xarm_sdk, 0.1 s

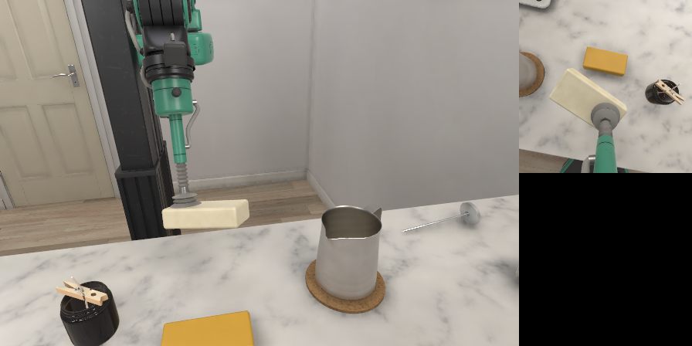R 82 -575 137, 1 -34 -94, -96 -27 9, 0. Camera 132 -969 360, 13 90 -42, 99 -16 -3
arm.set_servo_cartesian([81.6, -575.4, 137.4, 174.8, -19.4, -72.8])
arm.set_gripper_position(0)

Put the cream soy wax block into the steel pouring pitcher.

arm.set_servo_cartesian([91.8, -577.9, 153.3, 170.8, -22.1, -63.4])
